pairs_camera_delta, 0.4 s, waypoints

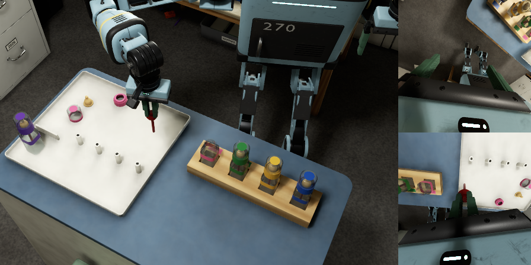R -134 -57 1292, -1 59 81, -99 -14 9, 12. L 474 -207 1174, -1 59 81, -99 -10 7, 110. Base. Camera 2019, 0 -59 -81

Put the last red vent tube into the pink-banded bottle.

R: position x=+155 y=+22 z=-19 rotation rx=+0.1 ry=-2.8 rz=-4.6 grip=-4 | L: position x=+0 y=+0 z=+0 | base forward=+0 left=+0 turn_left=+0.0
